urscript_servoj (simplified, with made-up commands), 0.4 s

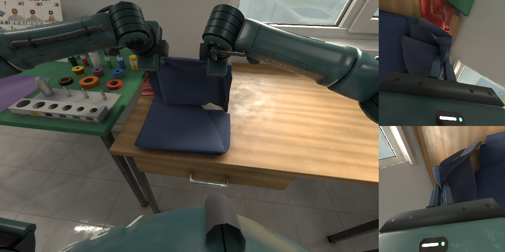R joints 91 13 -80 89 -136 85 162, 602 7 964, 75 2 -66, -66 -3 -75, 8. L joints 97 45 -87 106 51 -73 -22, 601 178 969, 78 1 -63, 63 1 78, 9. Torso joints 263. Base. Head 9 46. Camera 109 12 1193, 69 11 -72, 15 -99 0
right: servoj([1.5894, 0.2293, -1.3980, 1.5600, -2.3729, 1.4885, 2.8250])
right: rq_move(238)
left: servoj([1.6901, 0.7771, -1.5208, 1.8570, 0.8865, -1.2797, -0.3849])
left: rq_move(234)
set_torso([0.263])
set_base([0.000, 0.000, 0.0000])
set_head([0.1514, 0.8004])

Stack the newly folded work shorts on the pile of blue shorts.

right: servoj([1.5510, 0.2750, -1.4488, 1.7478, -2.4136, 1.5432, 2.9550])
right: rq_move(242)
left: servoj([1.6564, 0.8516, -1.5715, 2.0532, 0.7855, -1.3105, -0.2463])
left: rq_move(244)
set_base([0.000, 0.000, -0.0001])
set_head([0.1489, 0.7996])
